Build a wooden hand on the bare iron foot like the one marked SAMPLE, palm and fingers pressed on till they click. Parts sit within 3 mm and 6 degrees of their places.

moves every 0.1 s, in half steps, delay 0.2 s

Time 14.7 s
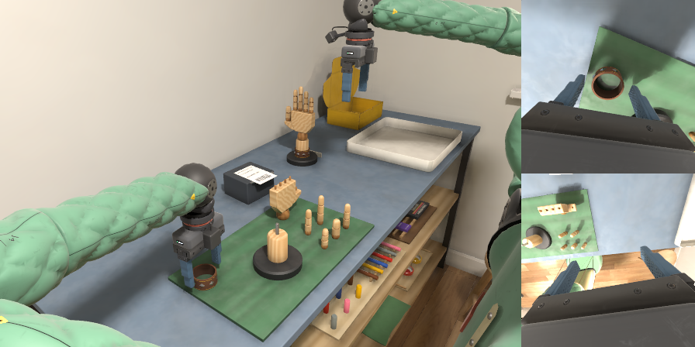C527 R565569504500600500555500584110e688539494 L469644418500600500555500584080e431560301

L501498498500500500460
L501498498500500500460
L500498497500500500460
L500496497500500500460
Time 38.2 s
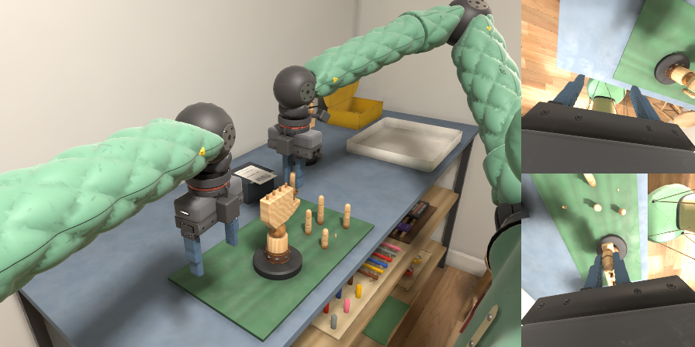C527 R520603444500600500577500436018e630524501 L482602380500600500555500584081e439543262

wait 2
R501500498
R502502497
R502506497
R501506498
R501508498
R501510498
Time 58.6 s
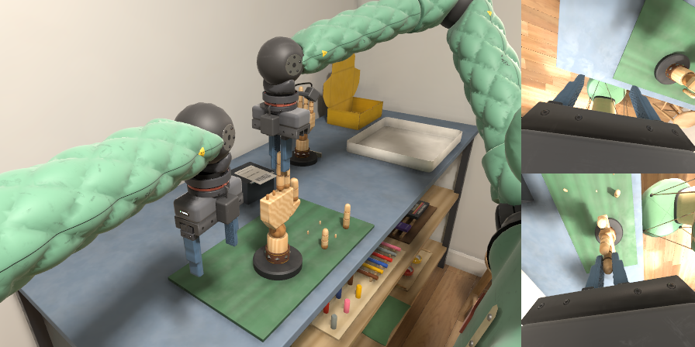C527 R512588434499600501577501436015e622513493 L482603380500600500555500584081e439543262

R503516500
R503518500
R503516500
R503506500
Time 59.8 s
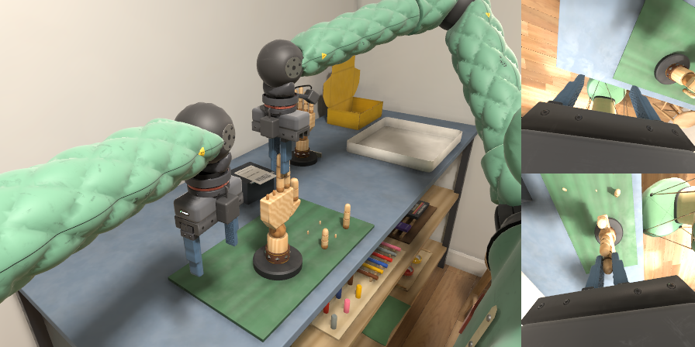C527 R512589434499600500577501436015e622514494 L482602380500600500555500584081e439543262

hold
R501494498500500500506
R500482500
R504468505
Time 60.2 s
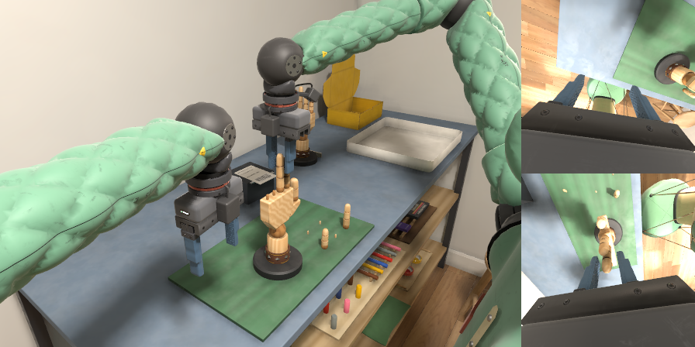C527 R512588434500600501577500436038e622513493 L482602380500600500555500584081e439543262

R516470516
R529486532e528524520
R546514549e544544535
R560542561e558558543
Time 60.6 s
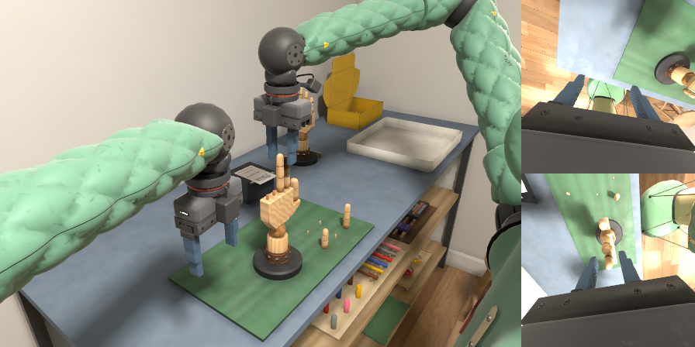C527 R514583436500600500577500436038e625513493 L482603380500600500555500584081e439543262

R568562563e565566543
R570568557e565570540
R572570548e564574538
R575572543e567578533
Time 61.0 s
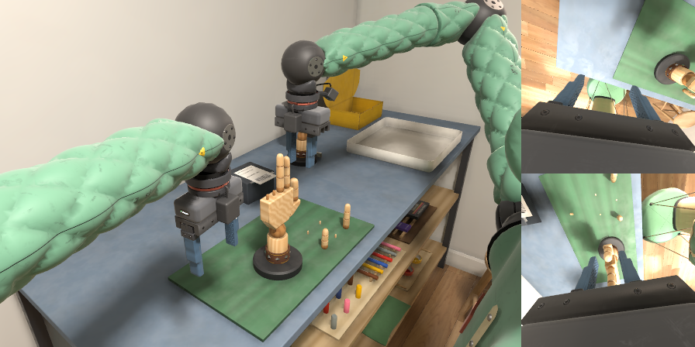C527 R526593449500600500577500436038e638524501 L482603380500600500555500584081e439543262

R576574538e570582529
R578574535e572590526
R581572535
R576566534
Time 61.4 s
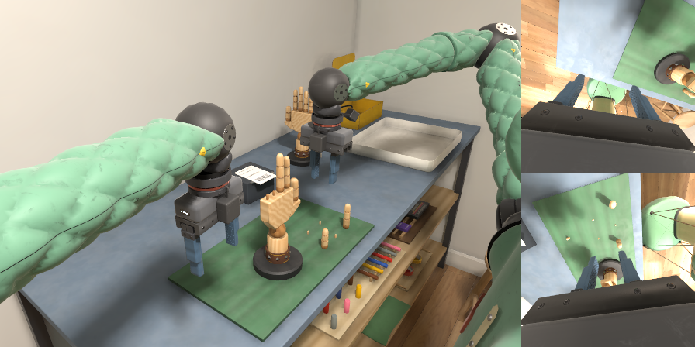C527 R541609458499600500577500436038e654540508 L482602380500600500555500584081e439543262

R563554532
R545540529
R526526518
R510516510
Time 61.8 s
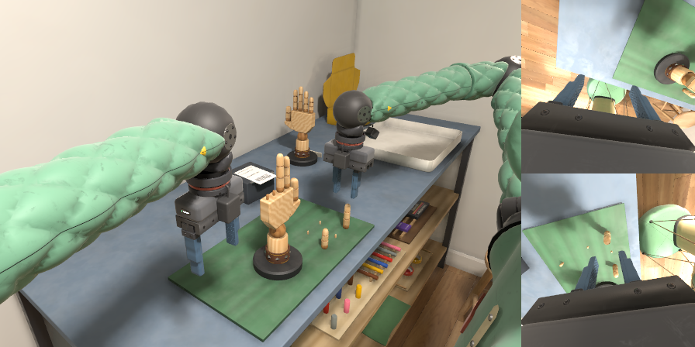C527 R555622466499600500577501436038e672561511 L482602380500600500555500584081e439544262

R502508501
R501504498
hold
R501498498
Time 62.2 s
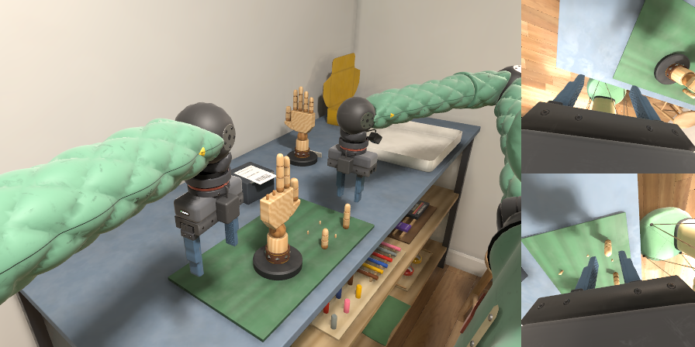C527 R557626468500600500577500436038e676568511 L482603380500600500555500584081e439544262

hold
hold
hold
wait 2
R498496496
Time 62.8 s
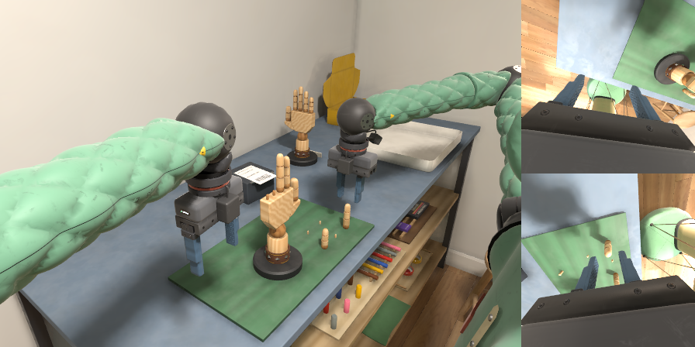C527 R558626468500600500577500436038e676568511 L482602380500600500555500584081e439544262

hold
hold
R502498497
hold
R501504498
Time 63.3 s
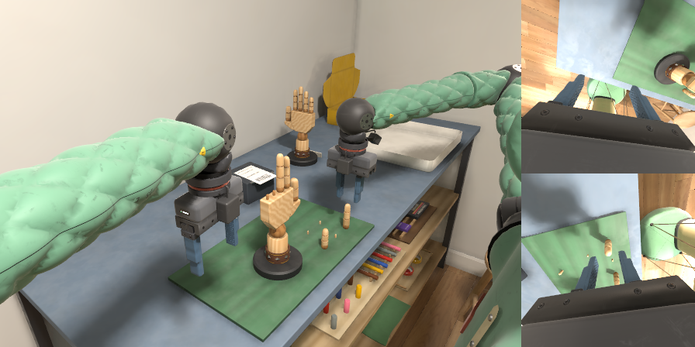C527 R557626468500600500577500436038e675567511 L482602380500600500555500584081e439544262

R500518497
R500536497
R502550497e487514508
R502548497e489516509
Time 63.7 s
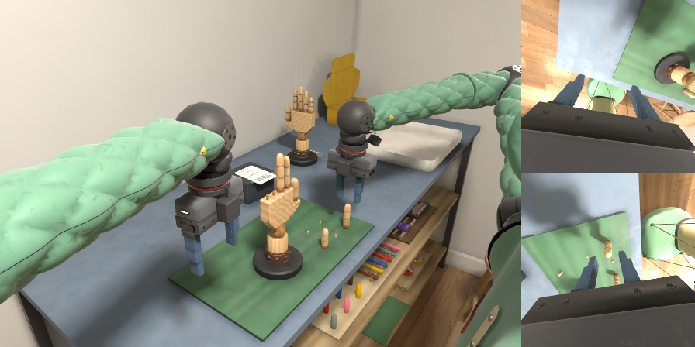C527 R557628468500600500577500436038e675568511 L482602380500600500555500584081e439544262

R502536497
R501520498
R501506498500500500500
hold
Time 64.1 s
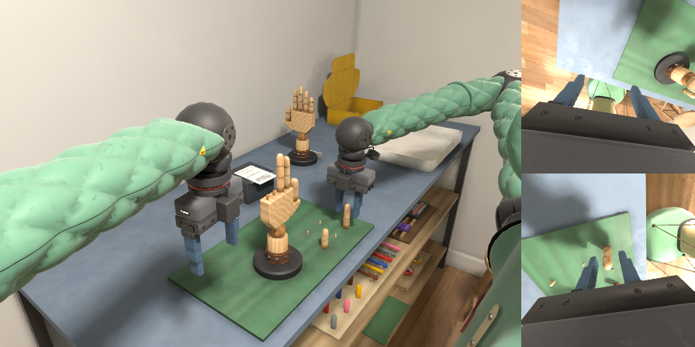C527 R557638468500600500577500436038e674571513 L482602380500600500555500584081e439543262

hold
R500496497500500500462
hold
hold
hold
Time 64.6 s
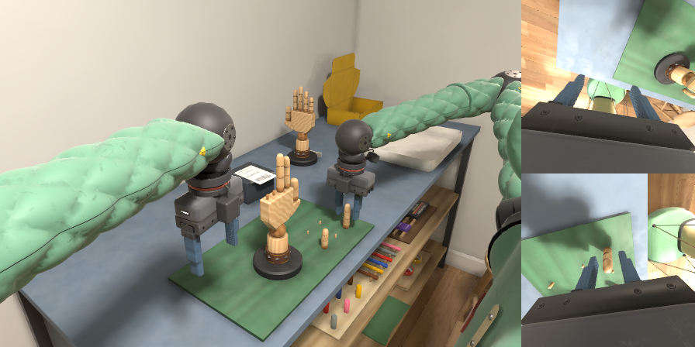C527 R557639468500600500577500436038e674571513 L482602380500600500555500584081e439543262

hold
hold
R501498498
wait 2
R501480496
R500460493
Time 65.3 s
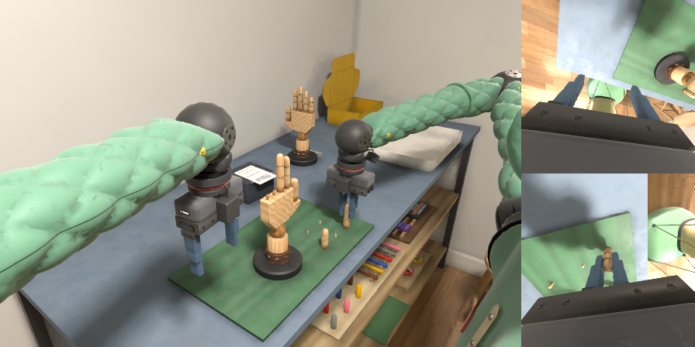C527 R557639468500600500577500436015e674571513 L482602380500600500555500584081e439543262

R493444478
R484440460
R470436438e436414497
R461434424e423400492
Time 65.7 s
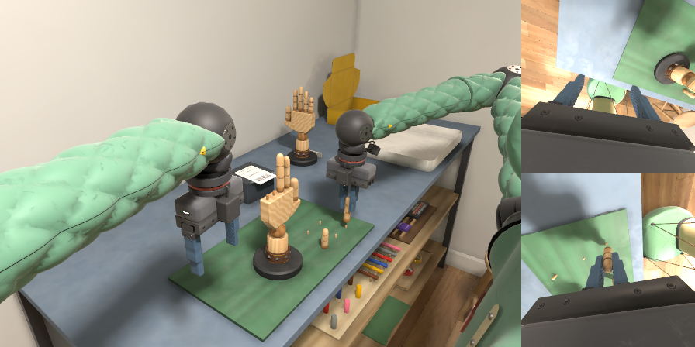C527 R556631465500600500577500436015e674568512 L482602380500600500555500584081e439543262

R454434416e410394486
R453438418e410398478
R447436422e408402474
R444434424e407408469
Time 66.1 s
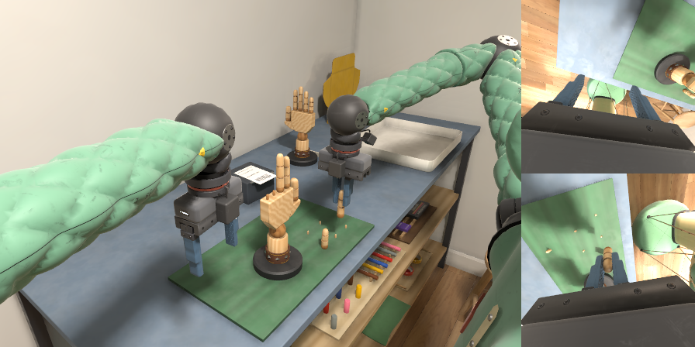C527 R548619450500600501577500436015e659548510 L482603380500600500555500584081e439544262

R441432427e408414465
R438432432e412424462
R433428438e416430460
R430428446e418440460
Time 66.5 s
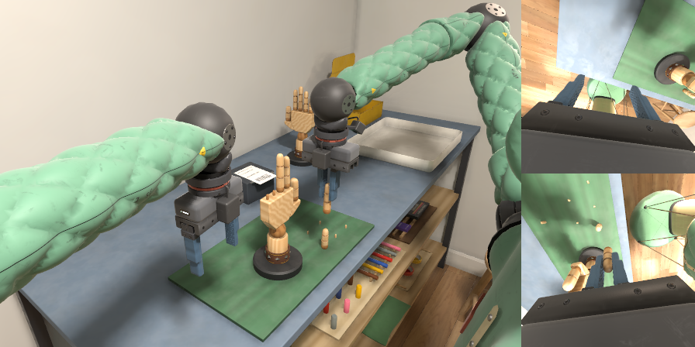C527 R536605435500600501577500436015e642528503 L482602380500600500555500584081e439543262

R428428459e423450463
R426428470e426458466
R429442489
R435456508
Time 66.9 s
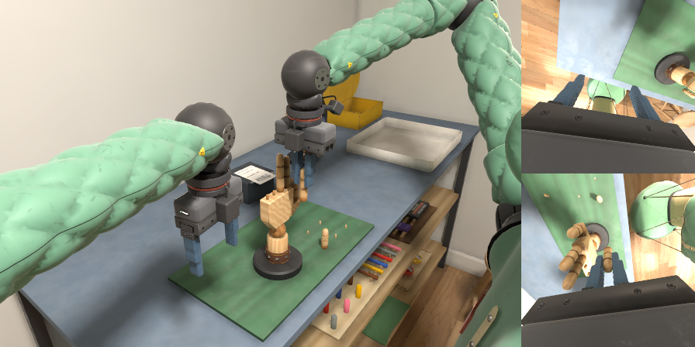C527 R521591425500600500577500436015e626514494 L482602380500600500555500584081e439543262

R453482526
R473504532
R489514526
R499514512
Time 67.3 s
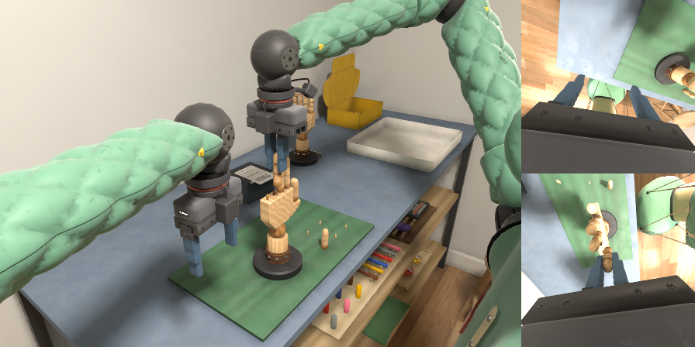C527 R509584427500600500577500436015e617510490 L482603380500600500555500584081e439543262

R503510502
R503504500
R501502498
Re487510508
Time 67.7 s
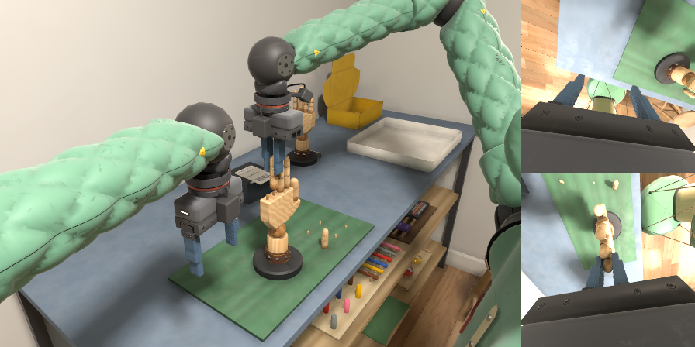C527 R508587430500600500577500436015e617511491 L482602380500600500555500584081e439543262

hold
R503498500
hold
hold
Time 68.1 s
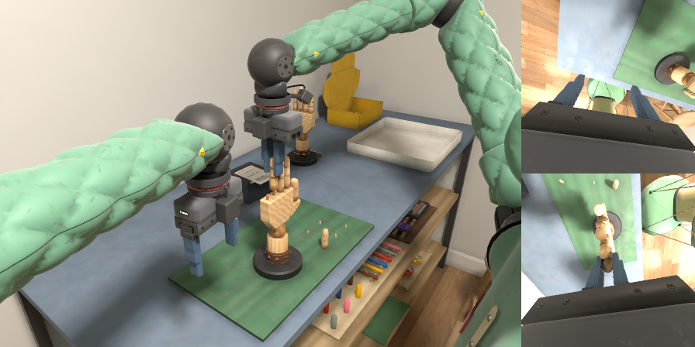C527 R508588430500600500577500436015e616512492 L482603380500600500555500584081e439543262

hold
hold
hold
R503498500
R504498501
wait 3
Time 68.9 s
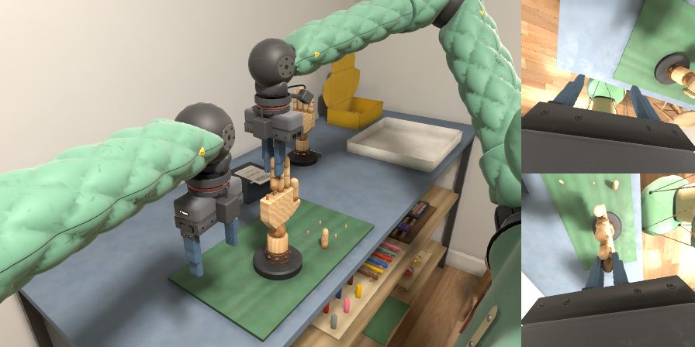C527 R508588430500600500577500436015e616512492 L482603380500600500555500584081e439543262

R501500498
R501502498
R501504498
R503506500
R503508500
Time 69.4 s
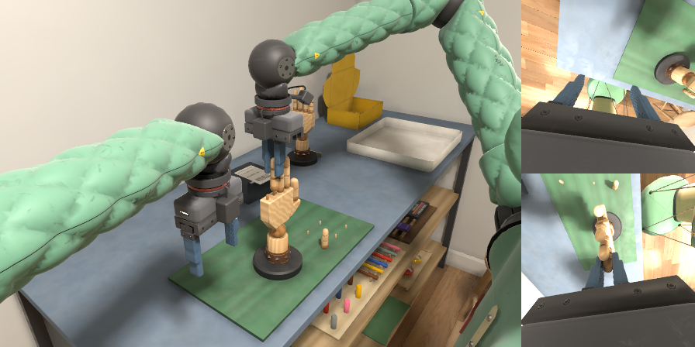C527 R508588430500600500577500436015e616512492 L482603380500600500555500584081e439543262

R503510500
R503516500
R503516500
R503514500
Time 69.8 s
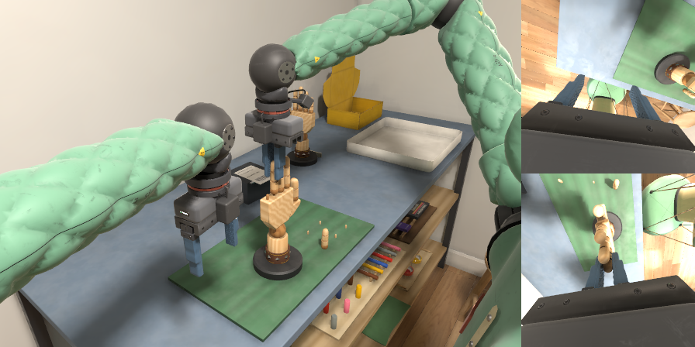C527 R508591430500600500577500436015e616512492 L482603380500600500555500584081e439543262

R503516500
R503518500
R503516500
R503506500
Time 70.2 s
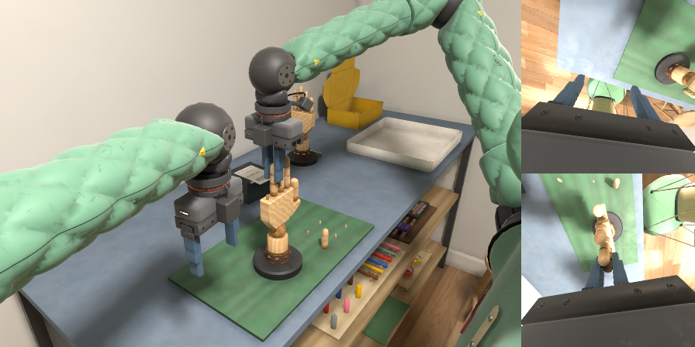C527 R508592430500600500577500436015e615513493 L482602380500600500555500584081e439543262

R503494500
R503492500
hold
R504492498
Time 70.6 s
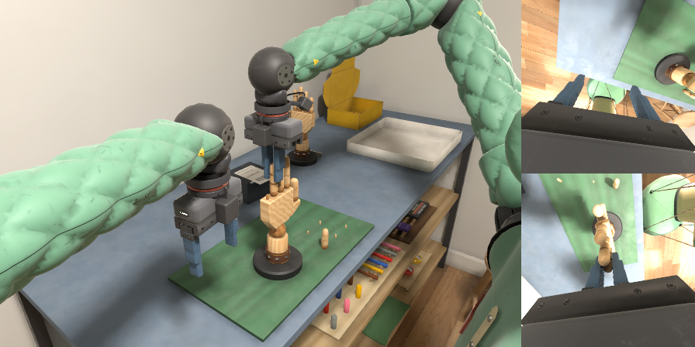C527 R508592430500600500577500436015e616513492 L482603380500600500555500584081e439544262

hold
R503492500500500500517
hold
hold
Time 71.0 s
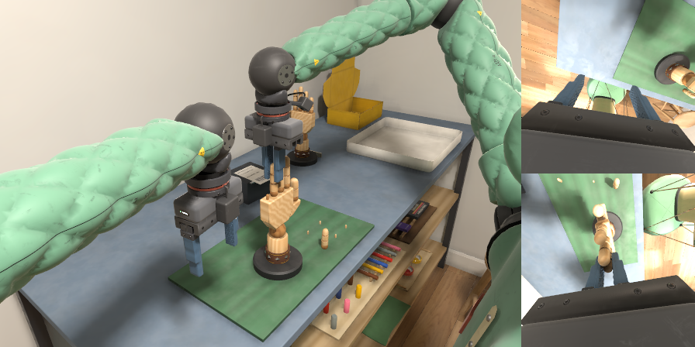C527 R508592430500600500577500436015e616512492 L482602380500600500555500584081e439543262

hold
R501496498500500500506
R503480500e492504501
R504458501
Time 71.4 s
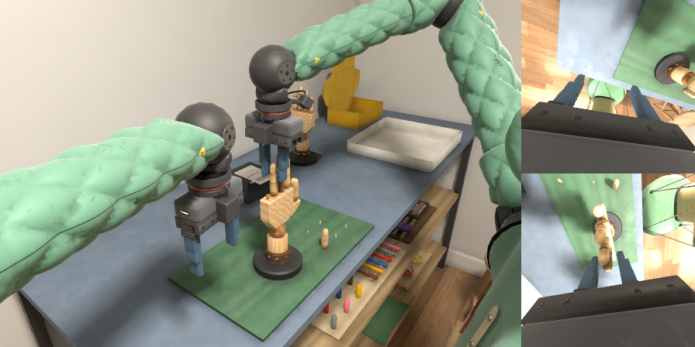C527 R508591430500600500577500436038e616512492 L482602380500600500555500584081e439543262

R510442510
R519442518
R533458533e536516515
R548480546e549532527
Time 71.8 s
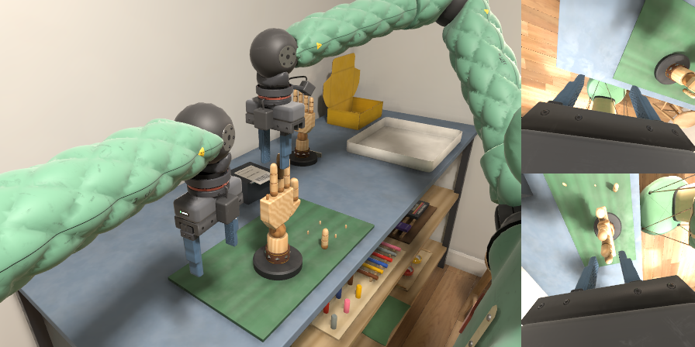C527 R509582431500600500577500436038e619511492 L482603380500600500555500584081e439543262

R563510554e561546535
R572534551e565552536
R573556542e560558537
R570572532e552562537
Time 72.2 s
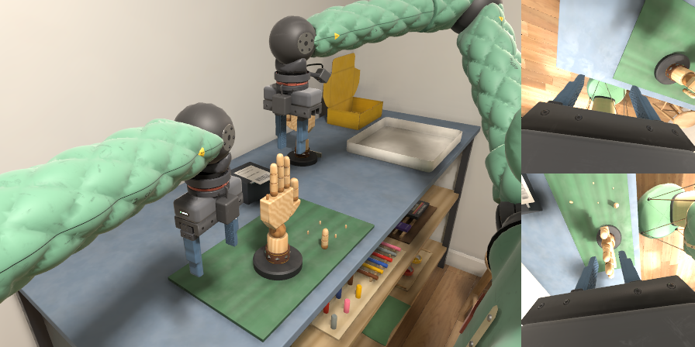C527 R520581441499600500577500436038e631516496 L482603380500600500555500584081e439543262

R561584521e540560533
R552590512e529556528
R543598505e515554528
R533600499e500544524
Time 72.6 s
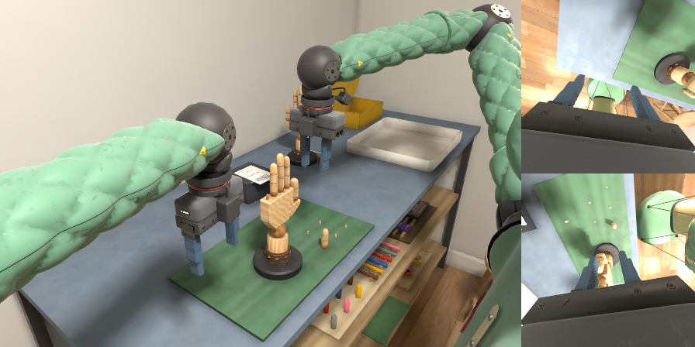C527 R533596447499600500577500436038e644529503 L482602380500600500555500584081e439543262

R523602494e488536521
R516596491e477530518
R509580491e474524516
R505560493e470518511
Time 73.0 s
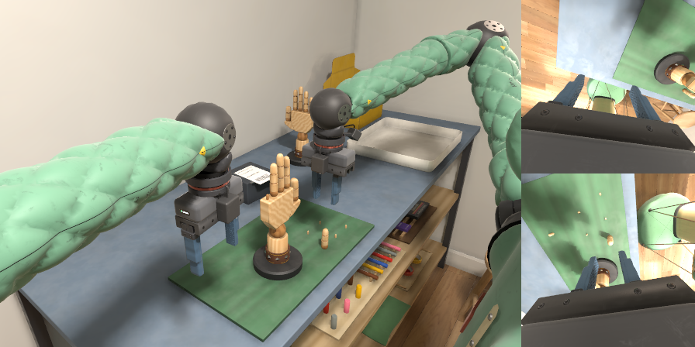C527 R539618448500600500577500436038e647538508 L482603380500600500555500584081e439543262

R501534496
R501520496
R501508496
R501504498
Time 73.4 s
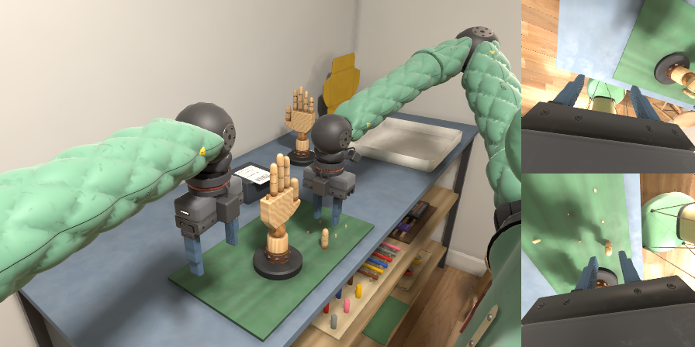C527 R540629447500600500577500436038e644542511 L482602380500600500555500584081e439543262

hold
hold
hold
hold
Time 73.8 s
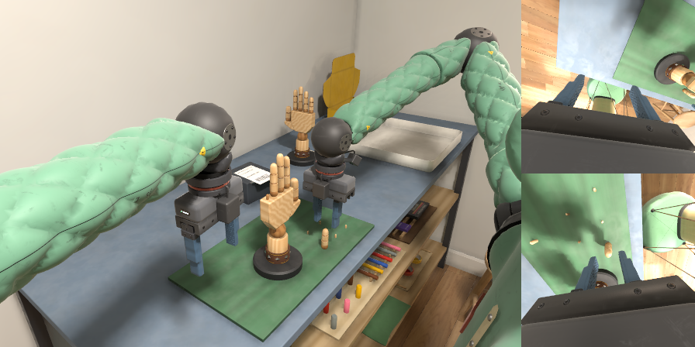C527 R540631447500600500577500436038e644543511 L482602380500600500555500584081e439543262

hold
R501496496
R499496494
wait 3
R501510498501498498500
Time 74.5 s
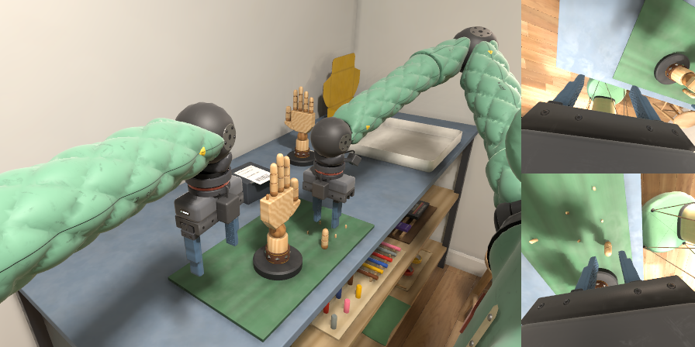C527 R540631446500600500577500436038e643542511 L482602380500600500555500584081e439543262

R501526498
R501540498
R501546498e475520512
R501538498
R500526497
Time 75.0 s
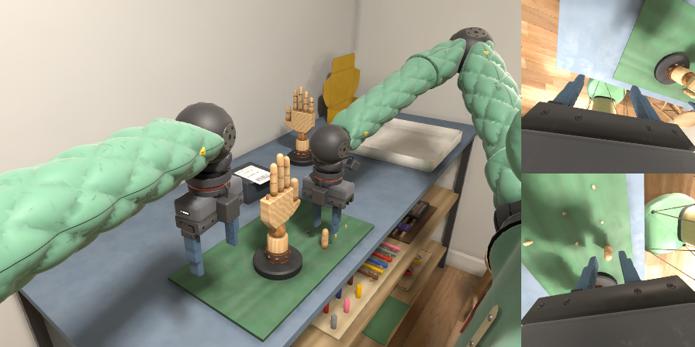C527 R540636447501600500578500437038e641543511 L482602380500600500555500584081e439543262

R501512496
hold
hold
R501496498502500501462
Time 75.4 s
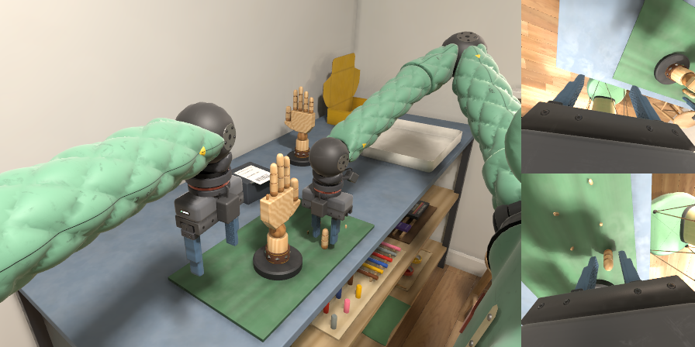C527 R540642447501600500578500437038e638545513 L482602380500600500555500584081e439543262

hold
hold
hold
hold
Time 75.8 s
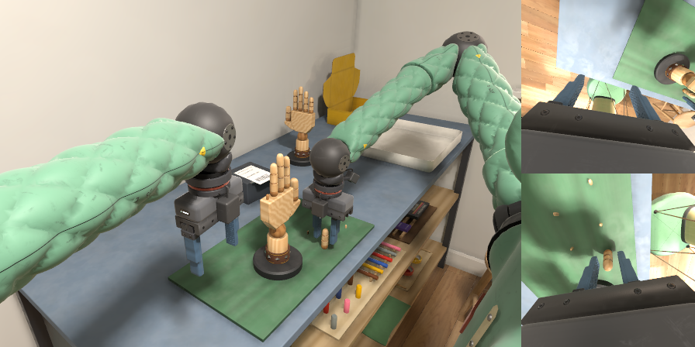C527 R540642447500600501578501437023e638545513 L482602380500600500555500584081e439543262

hold
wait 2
R500478497
R500458493
R503440475
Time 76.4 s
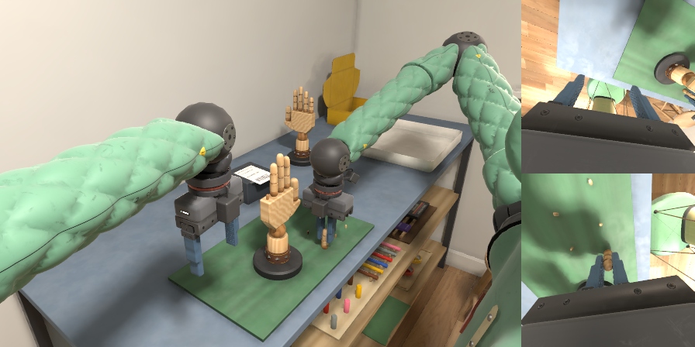C527 R540642446500600501578500437015e638545513 L482602380500600500555500584081e439543262

R502432452
R490426434e462446478
R478422426e445442474
R468420431
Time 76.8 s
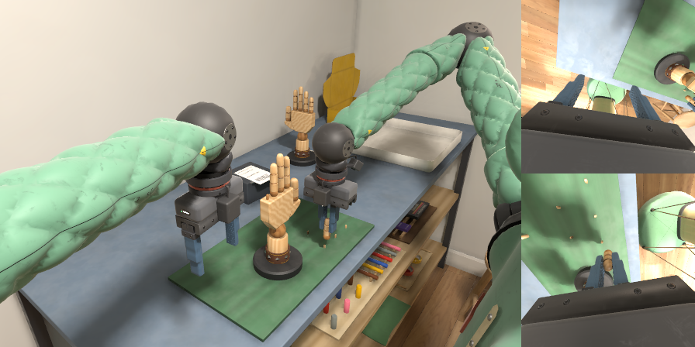C527 R540630440500600501578501437015e639539510 L482602380500600500555500584081e439543262

R460418438
R454414443
R451412448
R445414457e447458468
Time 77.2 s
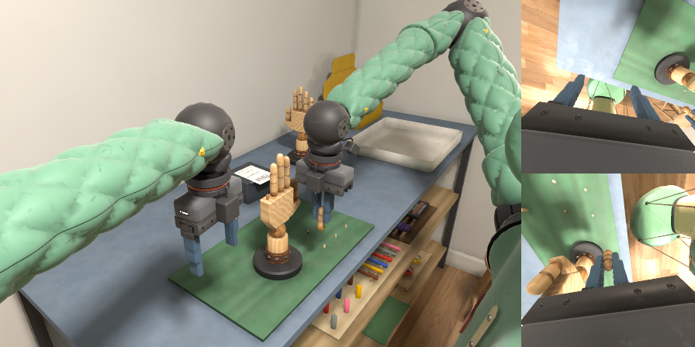C527 R533614427500600501578501437015e629525502 L482603380500600500555500584081e439543262

R441416466
R434418478
R432426489
R437448507
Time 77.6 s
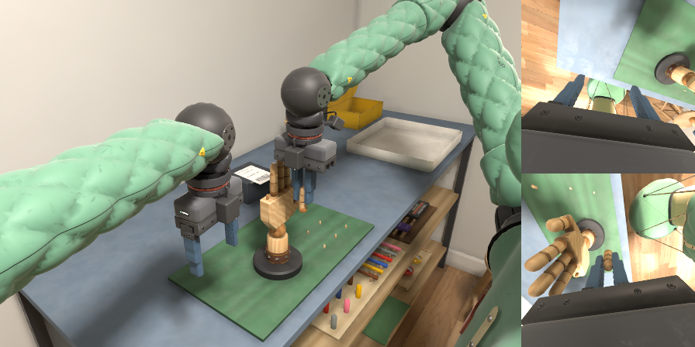C527 R521596419500600501578501437015e619514494 L482603380500600500555500584081e439543262

R441466522e457504499
R457492533
R473510535
R487516525
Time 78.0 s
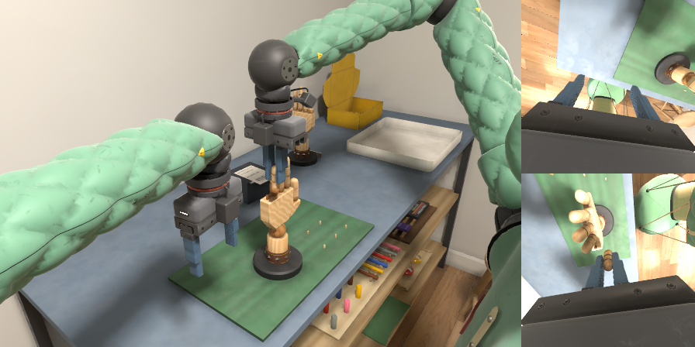C527 R507587421500600501578500437015e611510490 L482602380500600500555500584081e439543262

R499514512
R503508502
R503504500
hold
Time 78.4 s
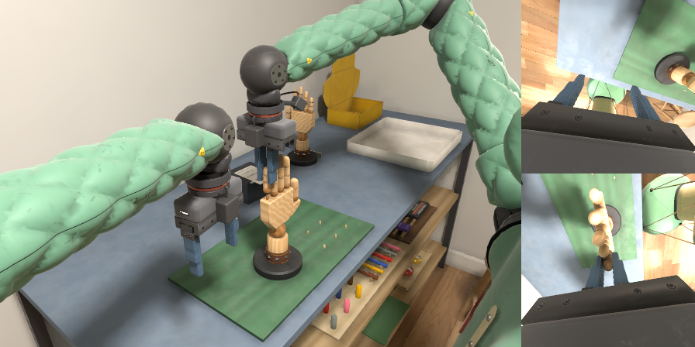C527 R505590425500600501578500437015e610512491 L482603380500600500555500584081e439543262

hold
hold
R503498500
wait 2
R501498498
hold
